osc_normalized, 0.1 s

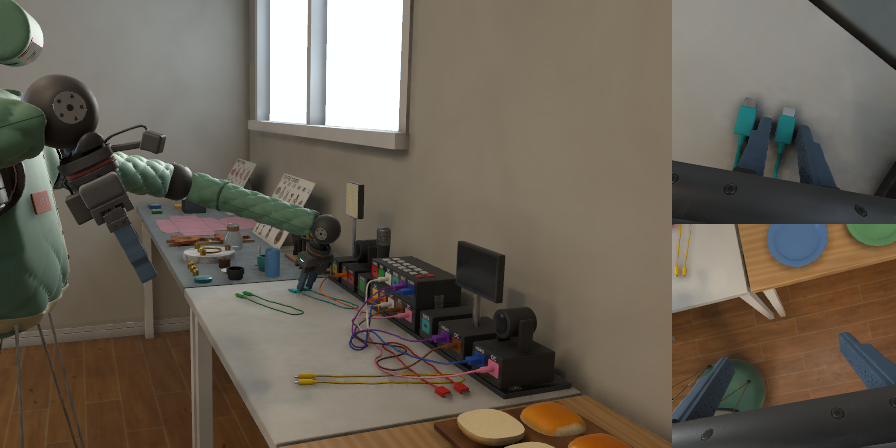R 394 -524 352, 41 8 -91, 20 -98 0, 110. L 748 567 16, -25 34 -91, 81 59 0, 27. Base. Camera 498 -1392 549, 17 97 -17, 99 -17 2

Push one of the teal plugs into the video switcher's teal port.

[0.000, 0.000, 0.000, 0.000, 0.000, 0.000, -1.00, 0.004, -0.002, -0.004, 0.000, 0.000, 0.000, 1.00, 0.000, 0.000, 0.000]
